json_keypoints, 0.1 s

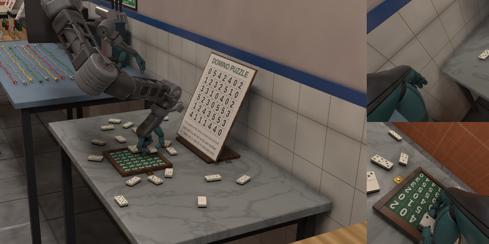R 333 -310 25, 16 8 -98, -92 -34 -18, 11, tips 18 28 107, 17 64 108, 7 45 63, -10 43 56. L 295 352 155, 0 0 -100, -100 0 0, 96, tips 15 12 123, 21 -106 124, 4 -106 125, -13 -107 122. Camera 166 -2021 755, 15 93 -34, 99 -15 2
{"right": {"points": [313.8, -319.9, 143.2, 347.1, -304.6, 27.9, 318.4, -315.3, 22.4], "thumb": [17.9, 28.3, 106.5], "index": [17.5, 64.3, 108.3], "middle": [6.6, 44.6, 62.9], "ring": [-10.1, 43.5, 55.6]}, "left": {"points": [295.1, 352.2, 274.6, 237.1, 352.1, 154.6, 353.1, 352.1, 154.6], "thumb": [15.0, 12.0, 123.1], "index": [21.1, -105.7, 124.2], "middle": [4.0, -106.2, 125.3], "ring": [-12.6, -106.9, 121.5]}}

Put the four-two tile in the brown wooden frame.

{"right": {"points": [313.5, -318.1, 137.3, 342.2, -304.5, 21.2, 323.8, -311.4, 17.5], "thumb": [17.5, 32.9, 104.0], "index": [18.7, 57.4, 104.6], "middle": [6.7, 44.6, 62.8]}, "left": {"points": [295.2, 352.1, 274.7, 237.2, 352.1, 154.7, 353.2, 352.2, 154.7]}}
